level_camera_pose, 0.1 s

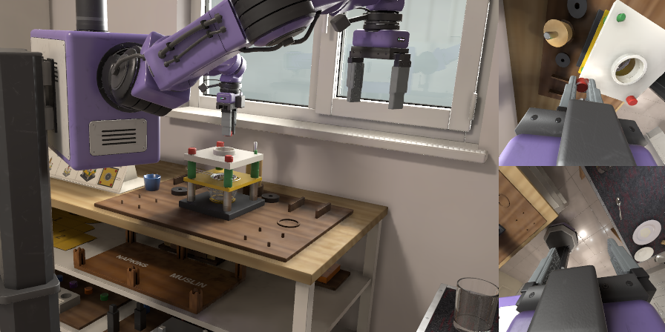R 235 96 936, 0 100 0, 54 0 -84, 94. L -53 284 1578, 0 100 0, -38 0 -93, 23. Base. Camera 515, 1 24 97, 100 -4 0
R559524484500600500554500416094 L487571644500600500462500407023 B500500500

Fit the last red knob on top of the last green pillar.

L499570633500600500454500411000
